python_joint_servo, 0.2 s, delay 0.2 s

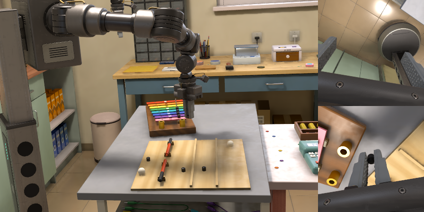R joints 86 52 -109 101 -69 -7 -58, 476 -392 891, 0 -1 -100, 28 -96 1, 12. L joints 130 38 -124 109 -73 26 136, 498 308 1155, 0 0 -100, -34 -94 0, 110. Torso joints 808. Base. Camera -386 -1871 1413, 43 86 -27, 89 -46 -7
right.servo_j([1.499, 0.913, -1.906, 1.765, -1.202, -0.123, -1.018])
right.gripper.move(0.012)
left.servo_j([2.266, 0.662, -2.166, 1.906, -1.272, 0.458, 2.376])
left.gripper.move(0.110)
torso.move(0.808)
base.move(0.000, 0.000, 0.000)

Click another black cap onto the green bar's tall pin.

right.servo_j([1.499, 0.671, -1.853, 1.716, -1.263, -0.106, -0.820])
right.gripper.move(0.000)
left.servo_j([2.264, 0.662, -2.166, 1.906, -1.271, 0.456, 2.376])
torso.move(0.809)
